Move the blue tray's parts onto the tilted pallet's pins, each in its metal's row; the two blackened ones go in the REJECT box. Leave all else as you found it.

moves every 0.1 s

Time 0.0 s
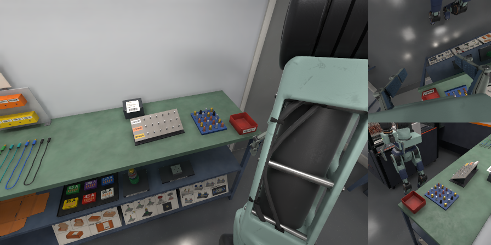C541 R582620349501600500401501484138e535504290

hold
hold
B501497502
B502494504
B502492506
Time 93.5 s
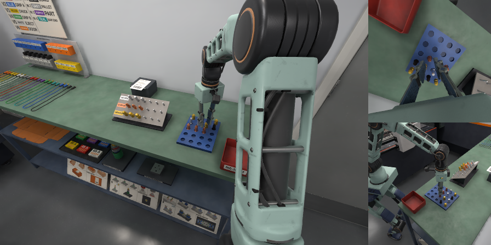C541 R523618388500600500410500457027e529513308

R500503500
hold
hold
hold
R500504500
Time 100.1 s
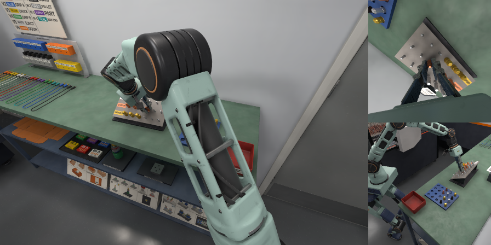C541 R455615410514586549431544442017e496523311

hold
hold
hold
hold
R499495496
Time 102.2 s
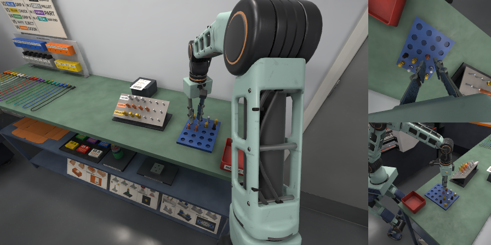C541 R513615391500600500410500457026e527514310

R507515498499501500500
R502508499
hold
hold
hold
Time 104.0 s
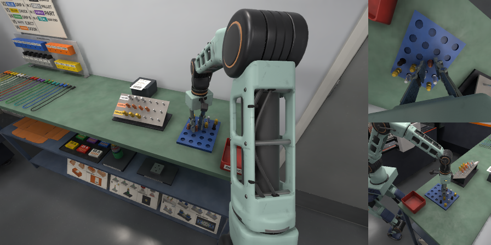C541 R515629392500600500410500457026e528518315

hold
hold
hold
hold
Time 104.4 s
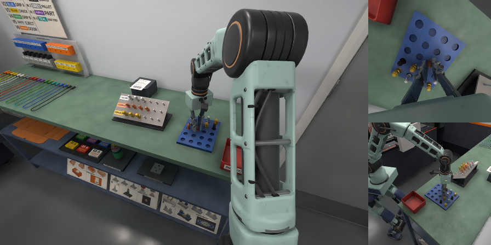C541 R515629392500600500410500457013e528518315

hold
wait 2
R500493500
R500484500
R500471500
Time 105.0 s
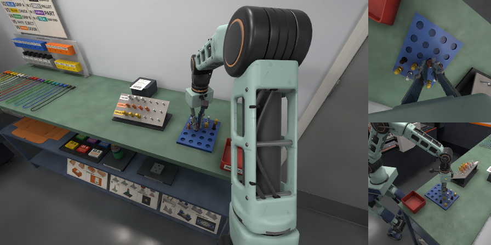C541 R515624392500600500410500457013e528517314

R498461500501499500500
R492454501503498499500
R484454501505496497500
R471461502509494495500
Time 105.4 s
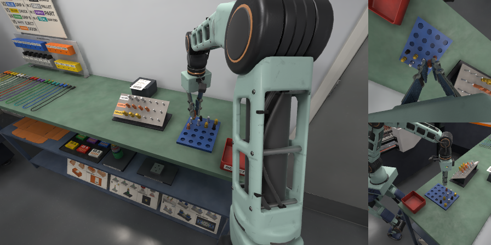C541 R510605392503600506412505453013e527512306

R460470504512493494500
R454480504513492493500
R451488504513491493500
R448494505513491494500
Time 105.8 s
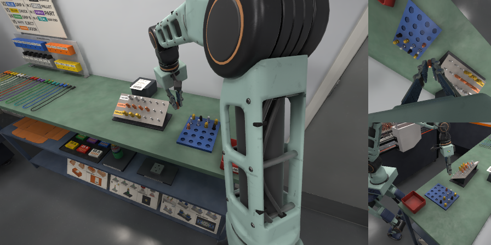C541 R490597394510596526420524446013e519508299

R447498506513492494500
R448502507513492494500
R451505509513492494500
R459511511510493496500
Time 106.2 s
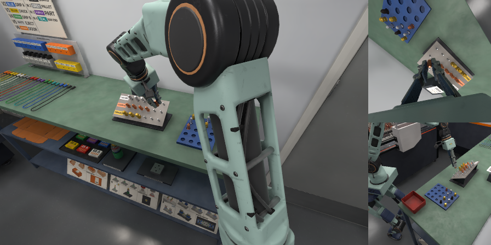C541 R470598397514589543428539443013e509510298

R470516513507495498500
R485516512
R495512508
R500507504
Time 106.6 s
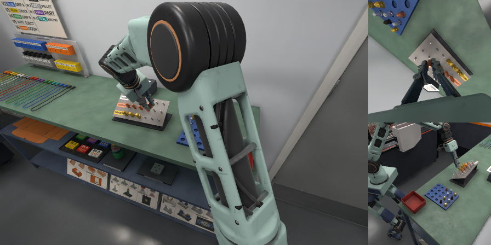C541 R461604401514586549431544442013e503514302

hold
hold
hold
hold
R502505502500500499500
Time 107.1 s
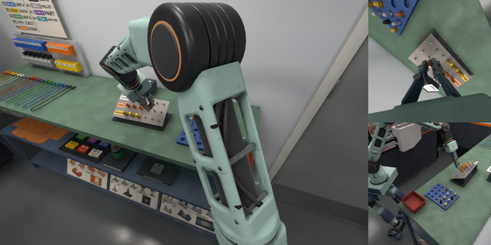C541 R461605401514586549431544442013e503514303

R504510505
R503512506
R502509505501500500500
R502507505
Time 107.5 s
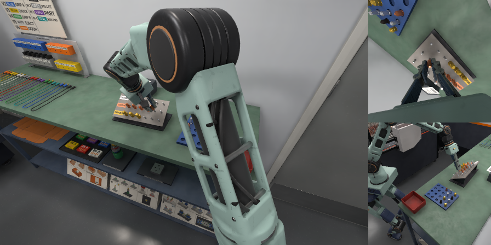C541 R463609404515586549432545443013e502516305

R502508504
R502510506
R502511507
R502510506
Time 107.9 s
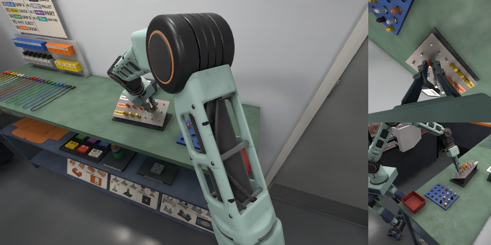C541 R463613406515586550432545443013e501518307

R502507504
R501503502
hold
hold
hold
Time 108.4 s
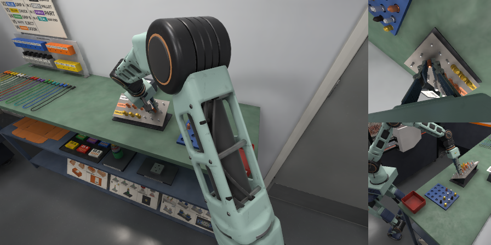C541 R464615407514586550432545442013e501519308

R500500500500500500513
hold
hold
hold
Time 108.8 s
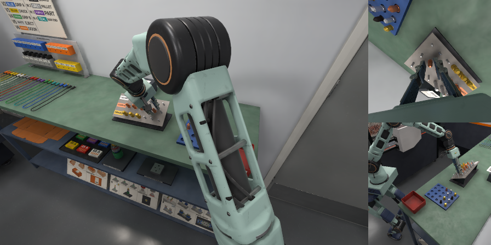C541 R464615407515586550432545443027e501519308

hold
hold
R499494496
R498486492
R499475485
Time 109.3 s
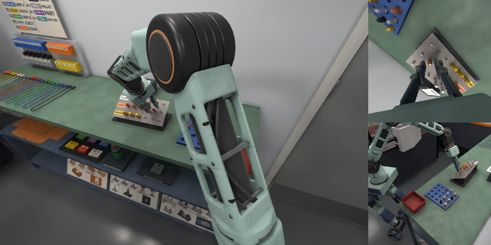C541 R463611405514585550432545443027e502517306

R504470481498501501500
R519475482493504503500
R536487486489507505500
R543498491486509506500
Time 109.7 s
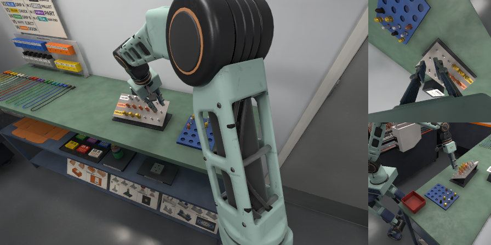C541 R474602398513591539426535443027e509511300

R544502493485509507500
R543506496485509507500
R543509497485510507500
R541513496485510507500
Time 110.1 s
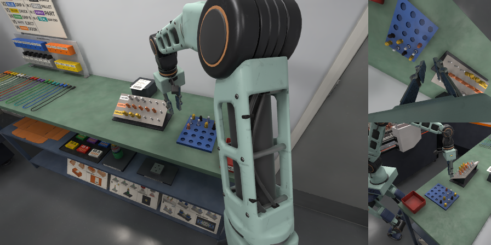C541 R490605396508598520416517448027e518512305

R538517497486509507500
R532522497489507505500
R524526498491505504500
R513523498495503502500
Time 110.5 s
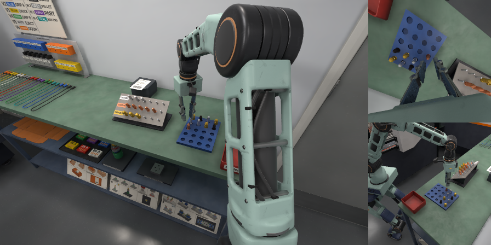C541 R504614395500600502410501456027e524516313

R506517500
R501508500500501500500
hold
R500500500500500500500
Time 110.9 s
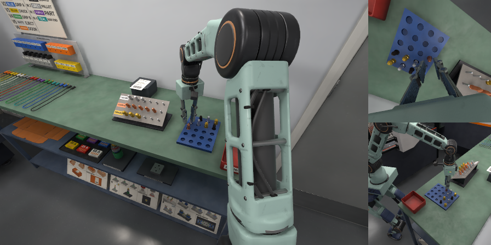C541 R505618395500600500410500457027e525517315

hold
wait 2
R500504500
R501508500
R501513500
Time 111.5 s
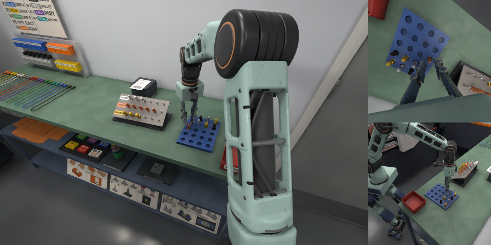C541 R506621395500600500410500457027e525518315

R501516500
R500516500
R500514500
R500511500
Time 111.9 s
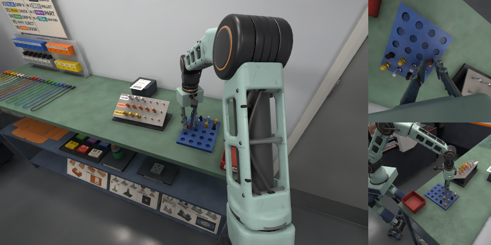C541 R506627395500600500410500457027e525519317

R500508500
hold
hold
R500500501500500500473
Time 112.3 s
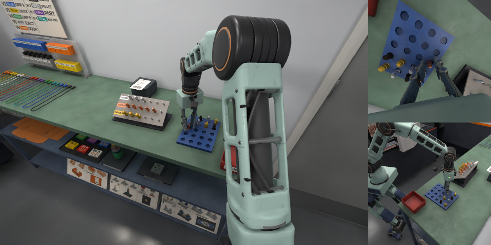C541 R506629395500600500410500457026e525520318

hold
R500500500
hold
hold
hold
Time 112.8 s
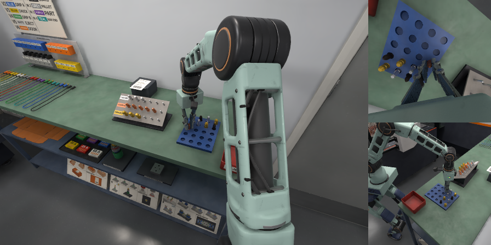C541 R506629395500600500410500457013e525520318

R500492500
R500483500
R500469500
R499459500501499499500
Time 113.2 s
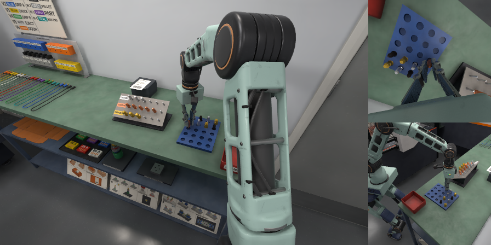C541 R506621395500600500410500457013e525518315

R494454500505496497500
R486454500509494495500
R477461499512492494500
R469471499513491493500
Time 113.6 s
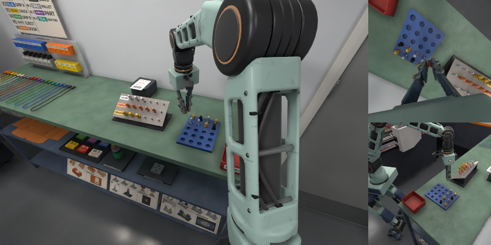C541 R500602395505599513414511450013e522511305

R462481499514491493500
R458489499515491493500
R457496500515491493500
R458502502514491494500
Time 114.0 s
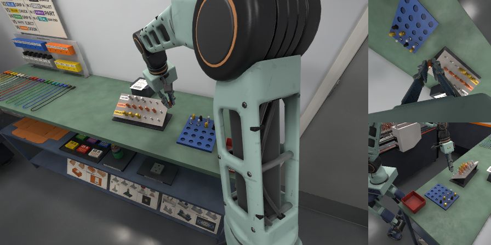C541 R482597394513593535424532444013e515508296

R464511507512492495500
R473518510509494496500
R485519510506496498500
R495514508
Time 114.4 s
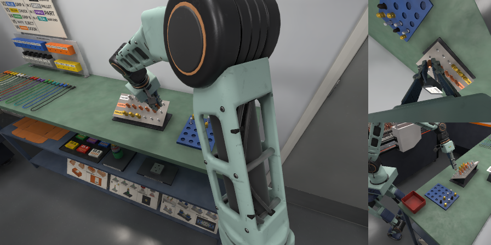C541 R470603398514586549431544442013e509510297

R500507504
R501502502
hold
hold
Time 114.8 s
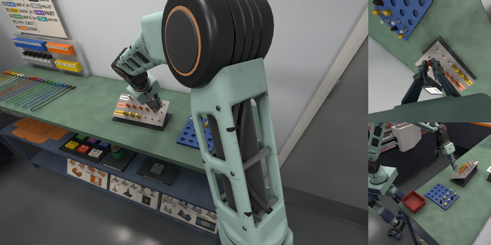C541 R470605399514586549431544442013e508511299

hold
R501505503
R503511506499500499500
R503512507e500505511
R502509506
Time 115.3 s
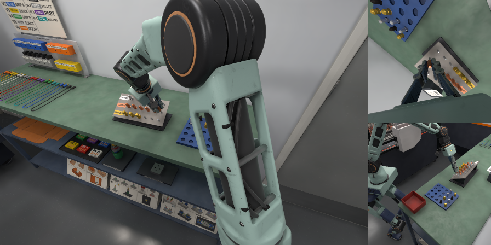C541 R471608401515586549432544442013e508512302

R502507504
R502508504
R502510506
R502512507
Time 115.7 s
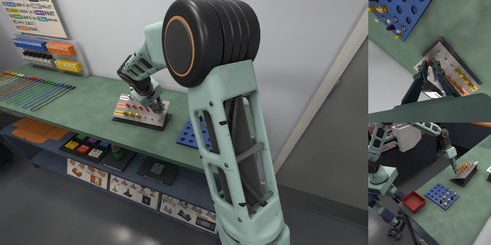C541 R472612403514586549432544442013e507514304

R502511506
R502507504
hold
R501501500
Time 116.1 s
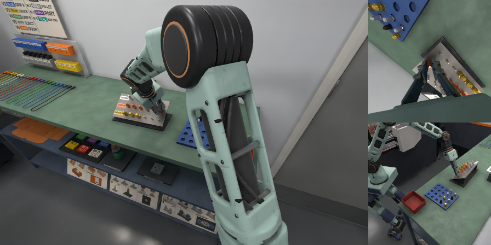C541 R472615405514586549432544442013e507515306

hold
R500500500
R500500500500501500513
hold
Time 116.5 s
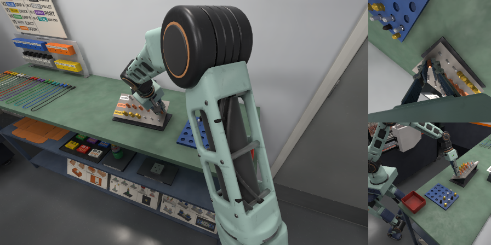C541 R472615405514586549432544442013e506515306

hold
hold
hold
hold
R499494496
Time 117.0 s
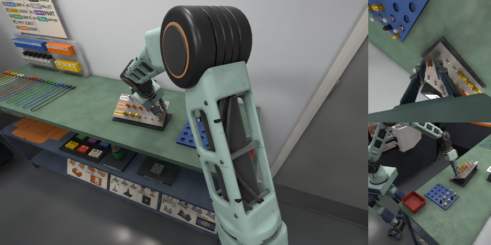C541 R472615405515586549431544442027e506515306

R498486492
R499476486
R505470482499500500500
R523475483496502502500
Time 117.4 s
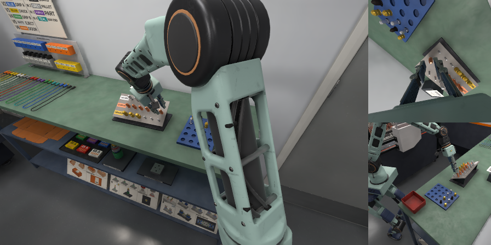C541 R473606399514586549431544442027e509511300

R542485487492505504500
R551495493489507505500
R552500496488508506500
R553503497487508506500
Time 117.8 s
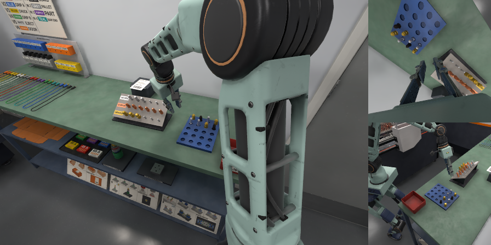C541 R493602396512593535423531444027e520507296

R553505497487508506500
R552507498487508506500
R552509499487508506500
R552512499487508506500
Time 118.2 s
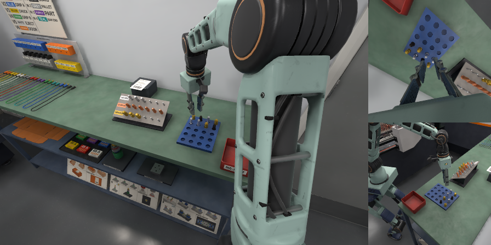C541 R516605395506599515415513449027e528509302

R549516499488508505500
R539521499491506504500
R530524499495504502500
R518521499498502501500
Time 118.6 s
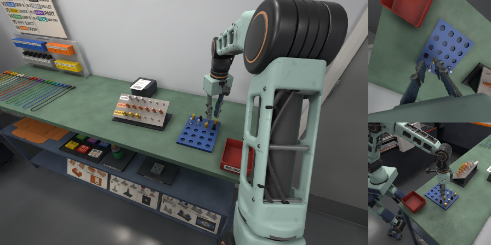C541 R533614394500600501410500456027e535515311

R508515499499501500500
R502508500
hold
hold
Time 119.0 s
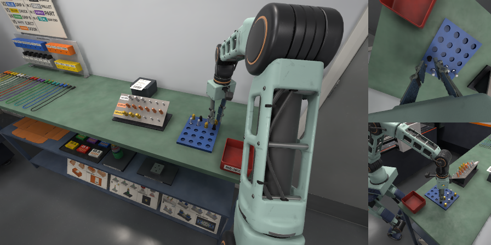C541 R535618394500600500410500457027e536516312

hold
hold
R500504500
R501510500
R501515499
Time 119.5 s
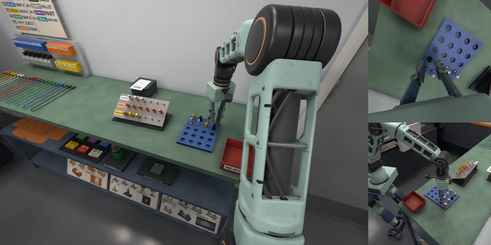C541 R536621394500600500410500457027e536516313

R501517500
R500516500
R500514500
R500511500
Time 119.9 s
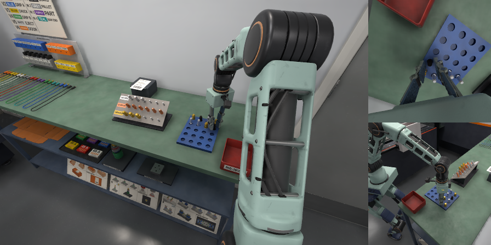C541 R536627394500600500410500457027e536518315

R500507500
R500504500
hold
hold
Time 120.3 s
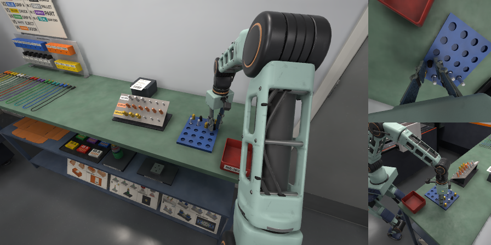C541 R536629394500600500410500457027e536518316

R500499500500500500473
hold
hold
hold
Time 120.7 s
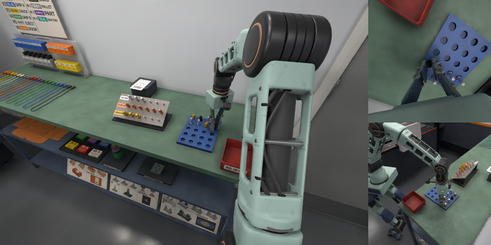C541 R536629394500600500410500457014e536518316

hold
hold
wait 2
R500494500
R500486500
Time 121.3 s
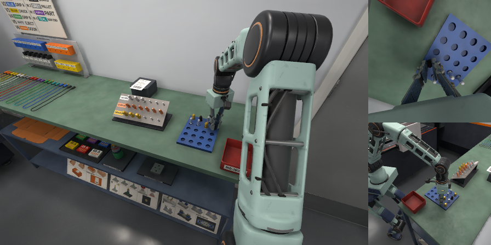C541 R536627394500600500410500457014e536518315

R500474500
R500465499
R502457496500501500500
R505455490500502500500
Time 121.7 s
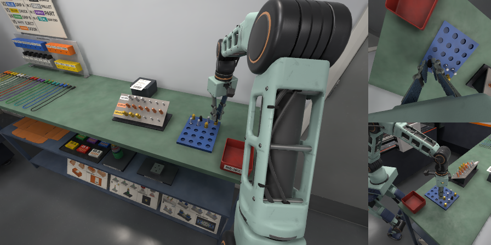C541 R536614393500600500409500457014e536514310

R510459480500503501500
R515470469499504501500
R519483461499505500500
R520493457499505500500
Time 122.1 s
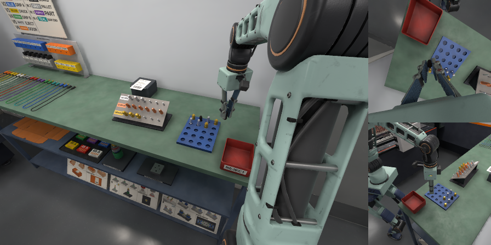C541 R543600379500600501407500464014e536507296

R521500455499505500500
R521504457499505500500
R518508464500504500500
R515510470
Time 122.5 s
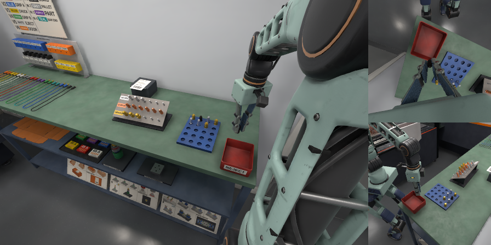C541 R552602361499600502405500470014e535502281

R509511481499501500500
R505510491
R502506497
hold
